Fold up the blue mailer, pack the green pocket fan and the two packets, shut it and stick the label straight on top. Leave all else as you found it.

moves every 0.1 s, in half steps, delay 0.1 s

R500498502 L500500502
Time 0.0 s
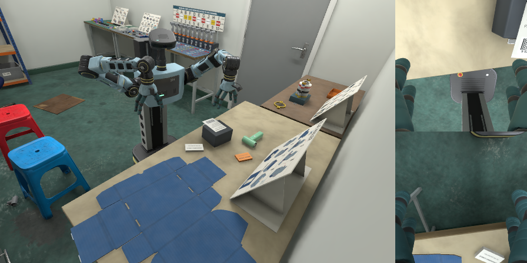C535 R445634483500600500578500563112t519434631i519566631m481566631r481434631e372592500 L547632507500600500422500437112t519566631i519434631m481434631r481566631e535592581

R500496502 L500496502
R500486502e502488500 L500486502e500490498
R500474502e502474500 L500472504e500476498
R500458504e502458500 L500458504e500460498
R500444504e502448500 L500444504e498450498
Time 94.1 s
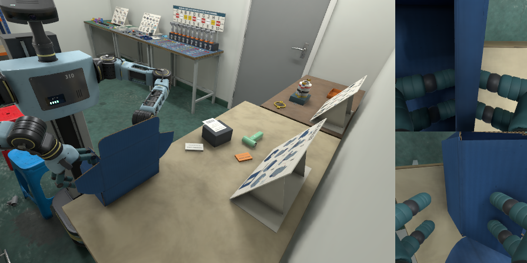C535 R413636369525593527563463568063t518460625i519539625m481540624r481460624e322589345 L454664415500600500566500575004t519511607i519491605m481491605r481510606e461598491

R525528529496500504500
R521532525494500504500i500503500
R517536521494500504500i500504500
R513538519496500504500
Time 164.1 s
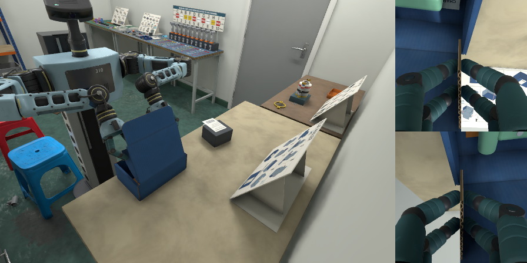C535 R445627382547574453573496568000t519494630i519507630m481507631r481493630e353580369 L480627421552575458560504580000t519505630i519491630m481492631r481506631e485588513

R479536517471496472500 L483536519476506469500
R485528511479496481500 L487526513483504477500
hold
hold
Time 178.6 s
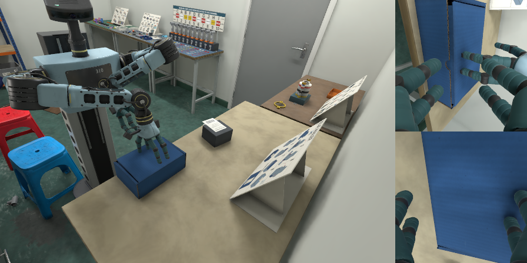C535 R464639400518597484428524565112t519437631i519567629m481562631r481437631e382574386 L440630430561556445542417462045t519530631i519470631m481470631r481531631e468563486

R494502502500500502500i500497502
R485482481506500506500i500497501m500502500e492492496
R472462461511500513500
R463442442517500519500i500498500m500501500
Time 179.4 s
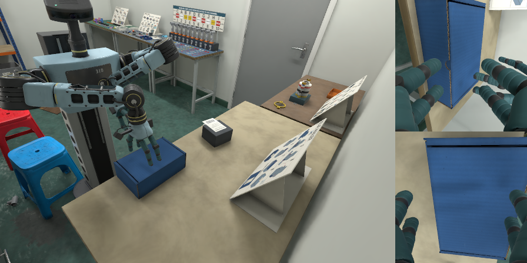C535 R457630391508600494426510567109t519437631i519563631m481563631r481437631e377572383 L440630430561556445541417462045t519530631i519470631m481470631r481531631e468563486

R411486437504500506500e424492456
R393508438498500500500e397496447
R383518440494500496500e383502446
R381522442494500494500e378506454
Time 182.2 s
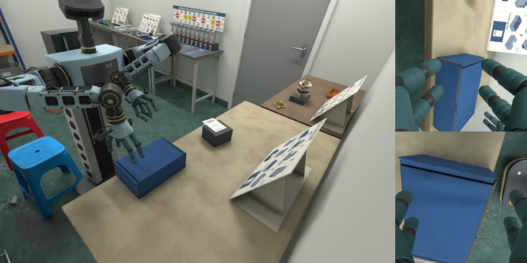C535 R441632393509599495415511552109t519437631i519563631m481563631r481437631e361575380 L451630460571556457548417471045t519530631i519470631m481470631r481531631e468563520

Le539588512
Le543614514
Le541628518
Le531630518
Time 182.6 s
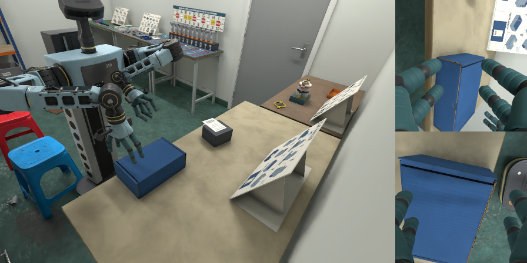C535 R441632393509599495415511552109t519437631i519563631m481563631r481437631e361575380 L451630460570556457548417471045t519530631i519470631m481470631r481531631e473573522

Le517634517
L515498511506502508500
L548496531523506529500
L582490550541510552500
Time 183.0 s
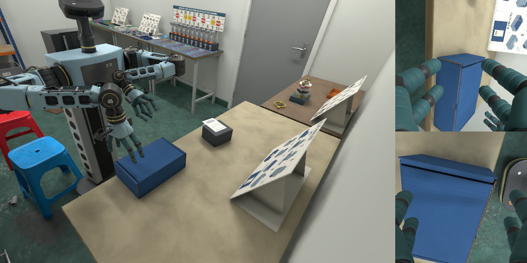C535 R441632393509599495415511552109t519437631i519563631m481563631r481437631e361575380 L451630460570557457549418470045t519530631i519470631m481470631r481531631e477592524

L605484565553514569500
L615480570556518577500
L617478570556518581500
L613478568550520577500
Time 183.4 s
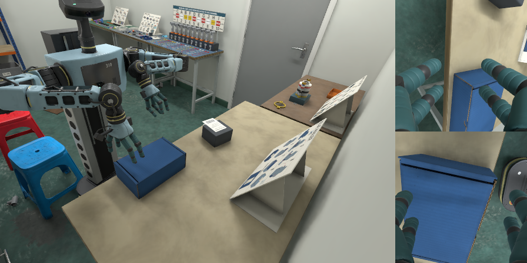C535 R441632393509599495415511552109t519437631i519563631m481563631r481437631e361575380 L465630469546584472567446449045t519530631i519470631m481470631r481531631e480592548

L607480566535518560500
L597484565512518533500
L587488563480516493500
L577492562454514462500
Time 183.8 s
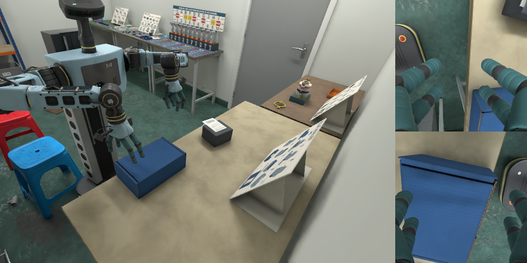C535 R441632393509599495415510552109t519437631i519563631m481563631r481437631e361575380 L481627479512599489574484434045t519530631i519470631m481470631r481531631e479591559

L573494560435512441500
L569494560427510434500
L569494558426510430500
L565494553426510430500
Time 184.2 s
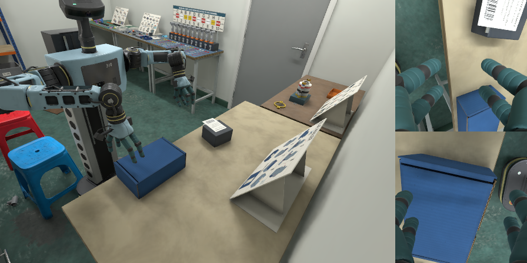C535 R441632393509599495415511552109t519437631i519563631m481563631r481437631e361575380 L494626487532587462562451439045t519530631i519470631m481470631r481531631e470594583

L559494551429510432500
L552494547433510436500e396480583
Re502504500 L538500538443512447500e425496552
Re502502500 L525506527454512458500e452516530
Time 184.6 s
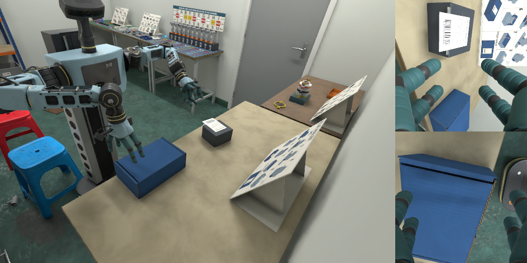C535 R441632393509599495415510552109t519437631i519563631m481563631r481437631e361575380 L506624495556550434535414464045t519530631i519470631m481470631r481530631e450591603

Re502498500 L515512519462512466500e471530517
Re502498500 L511516515467510470500e484542507
R498500500 L513524511469508474500e492548500
L518556505479506481500e521532485
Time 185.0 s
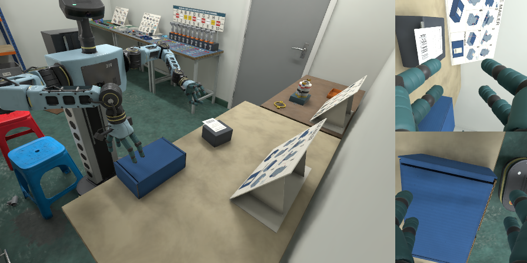C535 R441632393509599495415510552109t519437631i519563631m481563631r481437631e361575380 L511624499560521423514402484045t519530631i519470631m481470631r481530631e444594607

L524592499e558504465
L527614481e591482437
Re502500500 L530612467498504498500e604484423
L520580465e582494432
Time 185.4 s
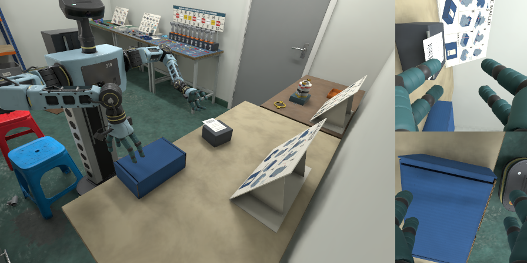C535 R441632393509599494415511552109t519437631i519563631m481563631r481437631e361575380 L515635499560509421506400493045t519530631i519470631m481470631r481530631e450596603

L509546476e546504458
L501518488
hold
hold
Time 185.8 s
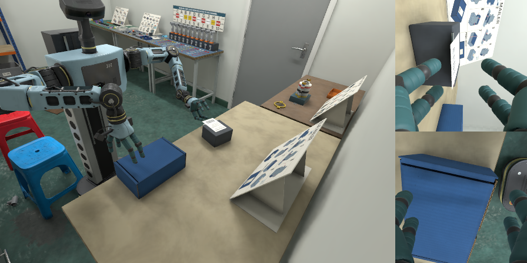C535 R441632393509599495415511552109t519437631i519563631m481563631r481437631e361575380 L518646495559508420505400493045t519530631i519470631m481470631r481530631e459596595

hold
L511510485t500495500i500505500m500505500r500495500
L520518471e532512462
L526520461m500505500r500495500e538510456
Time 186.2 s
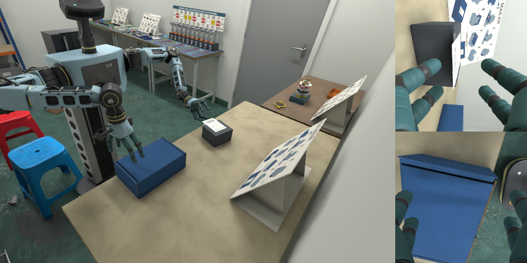C535 R441632393509599495415511552109t519437631i519563631m481563631r481437631e361575380 L518646494559509420505400493043t519529631i519470631m481470631r481530631e460596595

L526514463t500495500i500505500m500505500r500495500e532514460
L524506465t500495500i500505500m500506500r500495500e526514465
L520500469t500495500m500505500r500495500
L513500479t500495500i500504500m500505500r500495500
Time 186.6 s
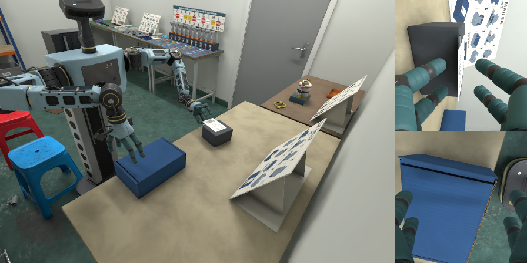C535 R441632393509599495415510552109t519437631i519563631m481563631r481437631e361575380 L523649489559508420505400493030t519523631i519476631m481477631r481524631e465598589

Lt500495500i500504500m500505500r500495500
Lt500495500i500504500m500505500r500495500
Lt500495500i500504500m500505500r500495500
L498498500t500495500i500504500m500505500r500495500
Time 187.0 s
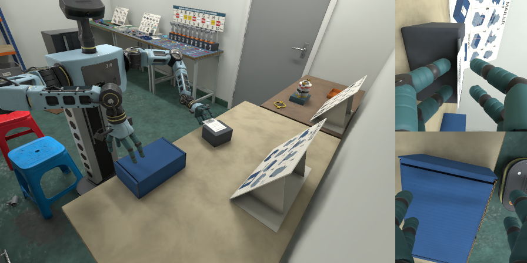C535 R441632393509599495415511552109t519437631i519563631m481563631r481437631e361575380 L525649486559509420505400493020t519517631i519481631m481482631r481518631e467598586

Lt500495500i500504500m500505500r500495500
Lt500495500i500504500m500505500r500495500
Lt500495500i500504500m500505500r500495500
Lt500495500i500504500m500505500r500495500
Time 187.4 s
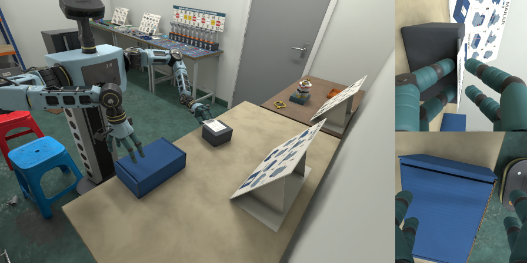C535 R441632393509599495415511552109t519437631i519563631m481563631r481437631e361575380 L525649486559509420505400493009t519511631i519485631m481488631r481512631e467598586

Lt499495500i500504500m500505500r500495500
Li500499500m500505500r500495500
Lt500496498i500506498m500508497r500493497
Lt500487492i500520489m500522487r500480488
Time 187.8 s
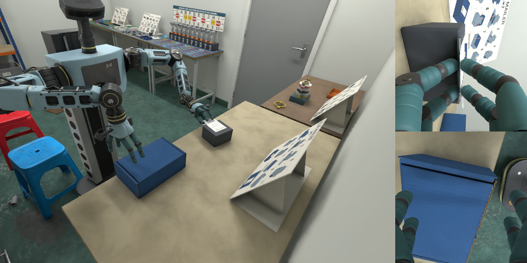C535 R441632393509599495415511552109t519437631i519563631m481563631r481437631e361575380 L524649486559509420505400493001t518506631i519489631m481492632r481507631e467598586

L498498500t500479485i500532479m500534475r500469477
L494498508t500478485i500531478m500535472r500468475
L487496515t500479486i500530479m500534473r500469476
L483494521t500480487m500534474
